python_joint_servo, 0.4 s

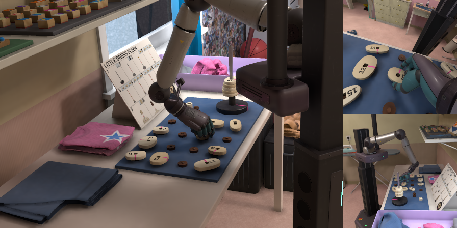R joints -32 76 16 84 144 -69 38, 375 176 32, 26 -32 -91, -77 -64 0, 27, tips 15 16 124, 15 73 125, 7 44 73, -10 40 65, -22 40 58. Torso joints 793. Base. Camera -1131 863 783, 87 -33 -37, -38 -92 -7
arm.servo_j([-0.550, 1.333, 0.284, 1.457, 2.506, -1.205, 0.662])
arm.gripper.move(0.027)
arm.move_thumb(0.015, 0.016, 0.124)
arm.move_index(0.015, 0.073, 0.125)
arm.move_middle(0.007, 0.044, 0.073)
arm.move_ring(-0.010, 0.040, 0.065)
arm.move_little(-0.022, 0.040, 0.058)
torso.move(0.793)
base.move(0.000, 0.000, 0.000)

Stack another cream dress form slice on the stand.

arm.servo_j([-0.493, 1.162, 0.306, 1.576, 2.508, -1.256, 0.622])
arm.gripper.move(0.012)
arm.move_thumb(0.016, 0.023, 0.124)
arm.move_index(0.016, 0.066, 0.124)
arm.move_middle(0.007, 0.044, 0.068)
arm.move_ring(-0.010, 0.040, 0.061)
arm.move_little(-0.021, 0.040, 0.055)
